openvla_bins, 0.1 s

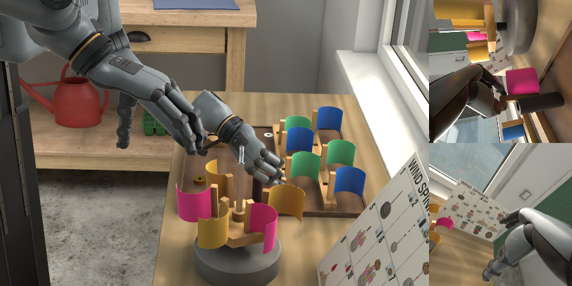R -78 -6 938, 19 90 40, 94 -4 -35, 96, tips 17 -13 122, 29 106 123, 6 107 125, -18 107 121. L 142 77 1405, 81 52 27, -8 -35 93, 0, tips 16 -35 122, 24 -56 123, 6 -44 67, -13 -40 59. Base. Camera 812, 2 -88 -47

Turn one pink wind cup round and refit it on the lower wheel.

128 128 128 128 128 128 255 128 128 128 128 128 128 128 128 128 128 128 128 128 126 127 128 128 128 0 128 128 128 128 128 128 128 128 128 128 128 128 128 128 128
